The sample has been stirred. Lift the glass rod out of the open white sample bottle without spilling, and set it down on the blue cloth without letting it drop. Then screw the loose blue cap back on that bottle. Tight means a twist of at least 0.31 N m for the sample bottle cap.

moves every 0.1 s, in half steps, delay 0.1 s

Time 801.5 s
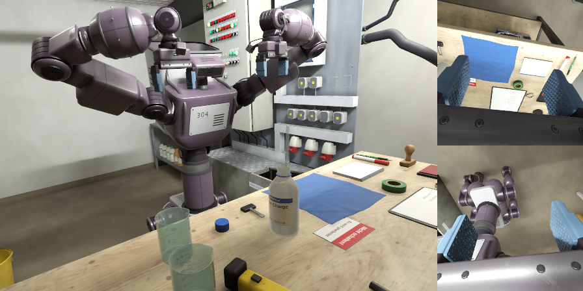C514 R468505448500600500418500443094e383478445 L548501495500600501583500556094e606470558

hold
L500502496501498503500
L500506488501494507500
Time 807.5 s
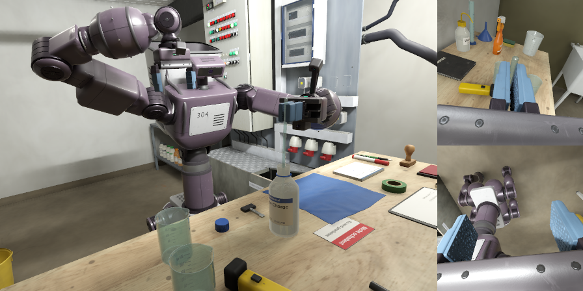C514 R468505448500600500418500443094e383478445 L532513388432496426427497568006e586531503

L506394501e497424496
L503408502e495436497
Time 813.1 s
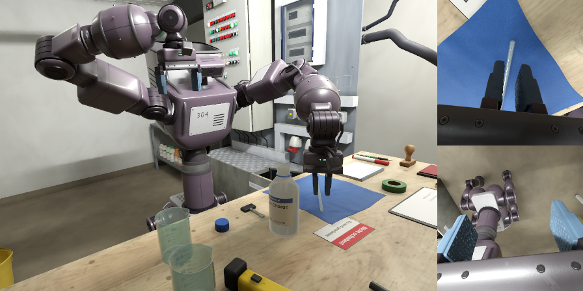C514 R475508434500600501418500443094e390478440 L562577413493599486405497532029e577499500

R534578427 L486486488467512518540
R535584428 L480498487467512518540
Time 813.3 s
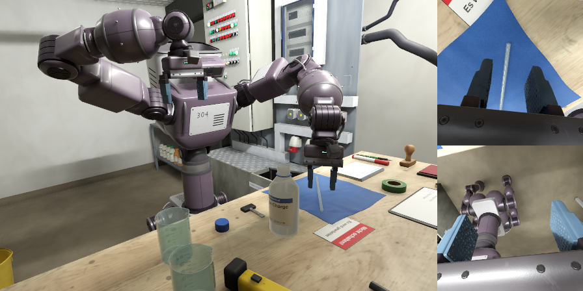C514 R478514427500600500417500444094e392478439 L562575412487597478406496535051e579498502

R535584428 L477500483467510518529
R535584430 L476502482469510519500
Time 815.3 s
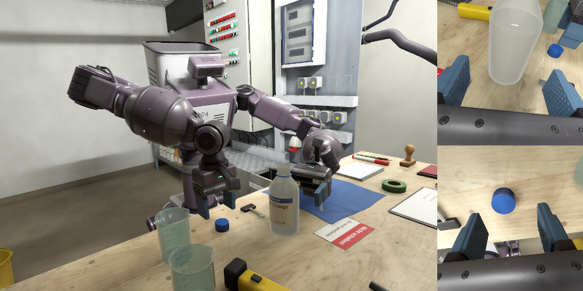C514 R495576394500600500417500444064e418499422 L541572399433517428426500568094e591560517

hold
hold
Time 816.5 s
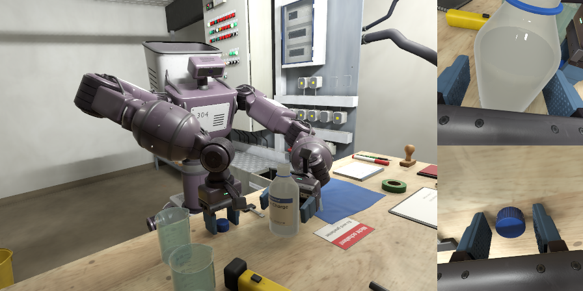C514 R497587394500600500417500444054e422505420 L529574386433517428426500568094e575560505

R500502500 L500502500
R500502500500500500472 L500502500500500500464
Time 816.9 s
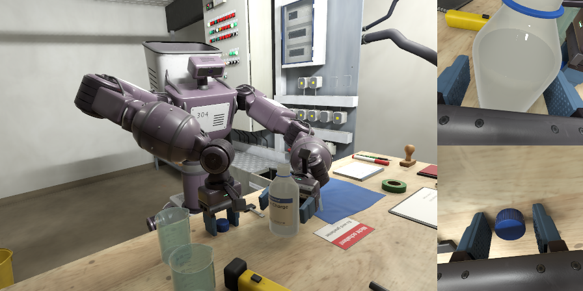C514 R497588394500600500417500444054e422505420 L529574386433517428426500568094e575560505

hold
hold
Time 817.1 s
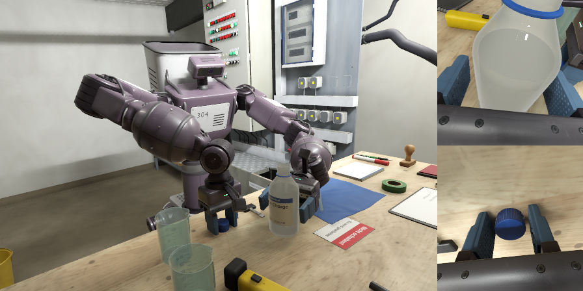C514 R497587394500600500417500444033e422505420 L529574386433517428426500568089e575560505

hold
hold
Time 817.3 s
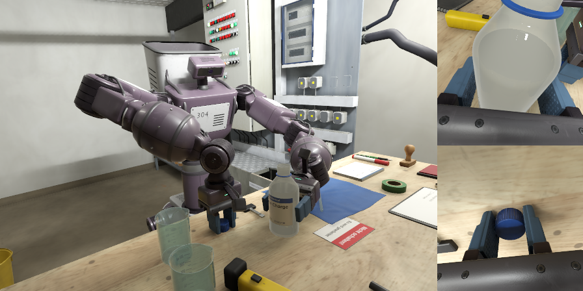C514 R497587394500600500417500444033e422505420 L529574386433517428426500568065e575560505

hold
R500498500500500500490
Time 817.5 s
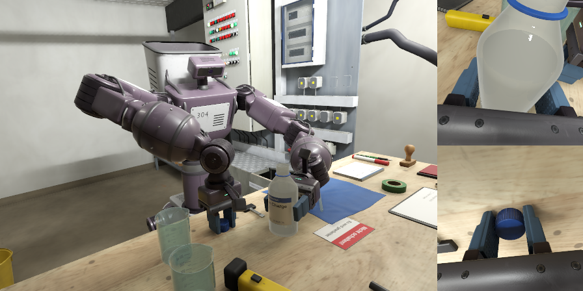C514 R497587394500600500417500444033e422505420 L529574386433517428426500568064e575560505

R500486500 L500500500500500500492
R500470500e497480505
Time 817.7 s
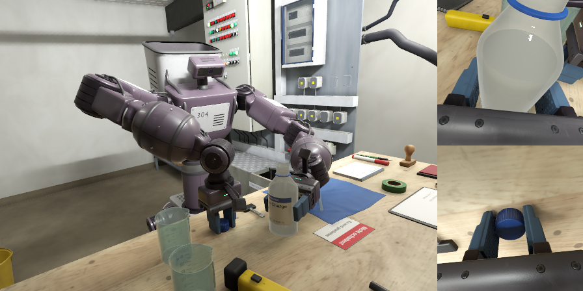C514 R497587394500600500417500444033e422505421 L529574386433517428426500568064e575560505

R500442500e491468509 Le503492499
R503416499498500499500e484458512
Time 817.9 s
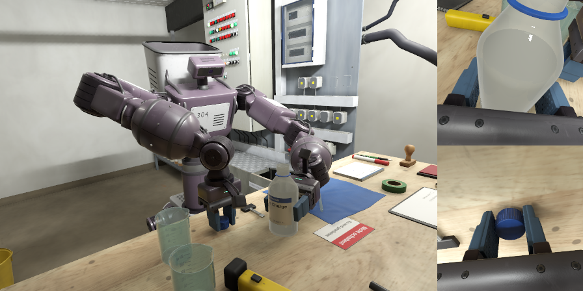C514 R497583394500600500417500444033e421501421 L529574386433517428426499568064e575559505

R508400498495500497500
R516394495491500495500
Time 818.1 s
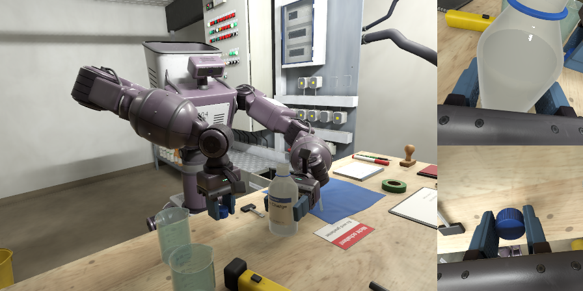C514 R498573394501600499417500444033e419496423 L529574386433517428426499568064e576559505

R531394494490500494500
R551400492489500491500
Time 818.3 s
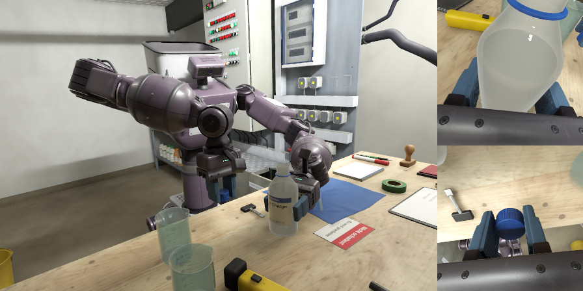C514 R500561393503600495417500444033e419492424 L529574386433517428426500568064e576559505

R572414490489500491500e547466506
R586430486488500493500
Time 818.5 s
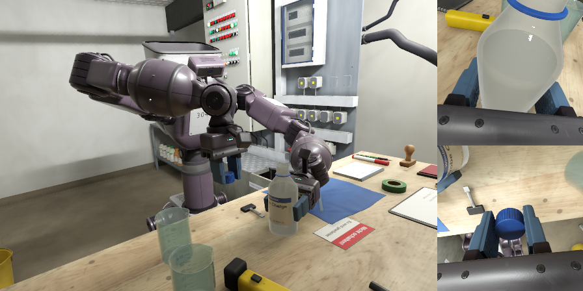C514 R504553393505600492417500444033e420491424 L529574386433517428426500568064e576559505

R595454486486500492500
R592478487487500490500
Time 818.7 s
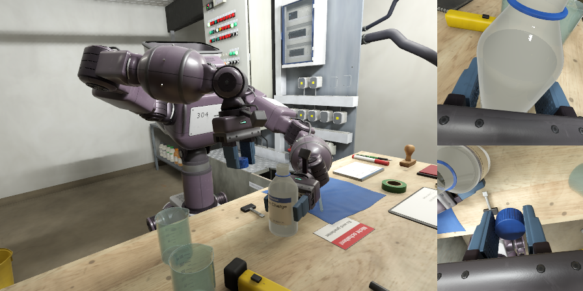C514 R513545392508599488417500444033e427488425 L529574386433517428426500568064e576559504

R578492488489500491500
R562498491491500495500
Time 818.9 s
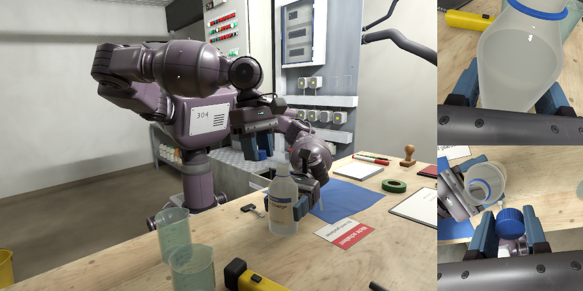C514 R523543390511598484417500444033e435487425 L529574386433517428426500568064e576559504

R540500495
R518500496
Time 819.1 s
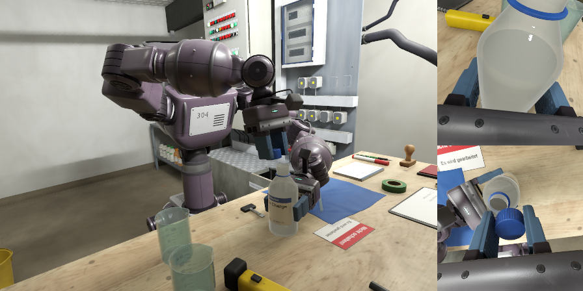C514 R531542389513597480417500444033e443488425 L529574386433517428426499568064e576559504

R504500497
R500500500
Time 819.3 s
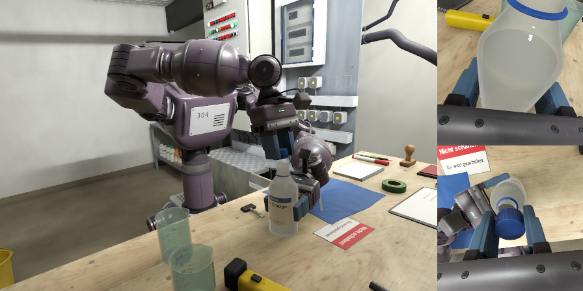C514 R532542389513597480417500444033e444489425 L529574386433517428426499568064e576559505

hold
hold
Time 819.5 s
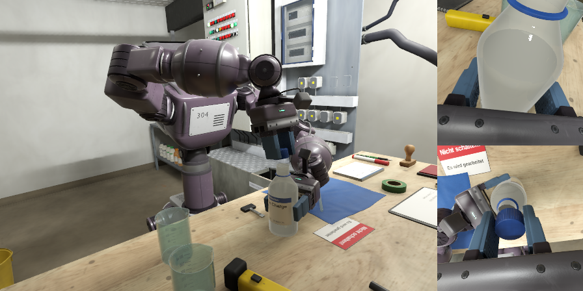C514 R532542389513597480417500444033e444489425 L529574386433517428426499568064e576559505

R503504504
R507508508
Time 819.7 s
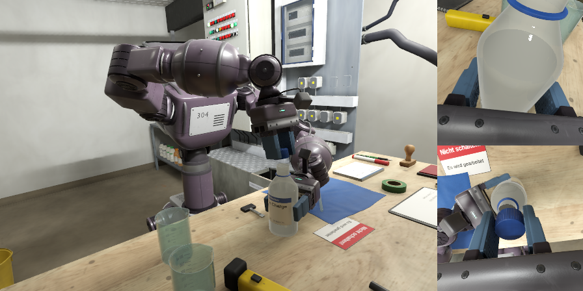C514 R532542389513597480417500444033e444489425 L529574386433517428426499568064e576559504

R505510507
R501512503
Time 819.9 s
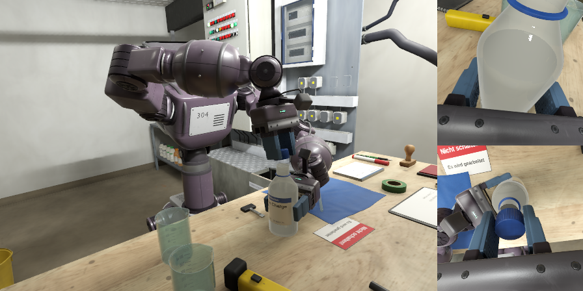C514 R533543390513597480417500444033e444489425 L529574386433517428426499568064e576559504

R497514501
R500514500
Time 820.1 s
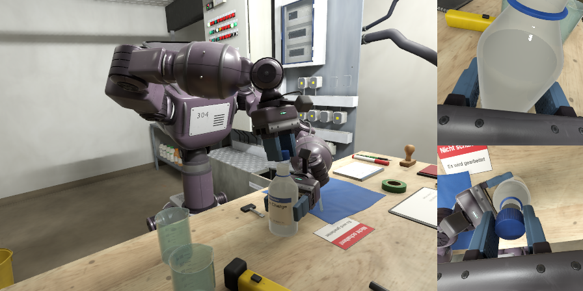C514 R533545390513597480417500444033e444489425 L529574386433517428426499568064e576559504

R502510497
R505506496
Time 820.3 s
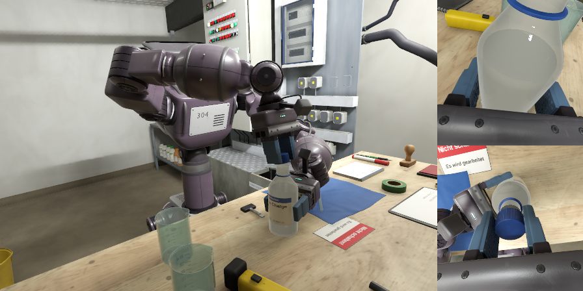C514 R533546390513597480417500444033e445490425 L529574386433517428426499568064e576559504

R503504495503500502500
R502506497509500505500
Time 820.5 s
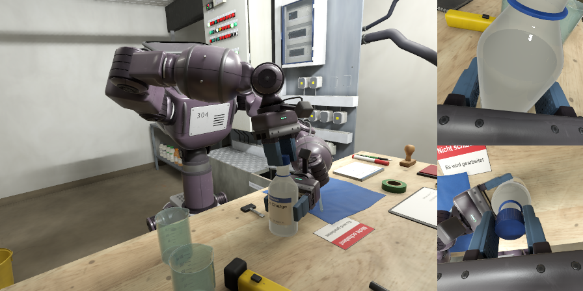C514 R534547390513597480417500444033e445490425 L529574386433517428426499568064e576559504

R501508498516500511500
R500512500523502515500
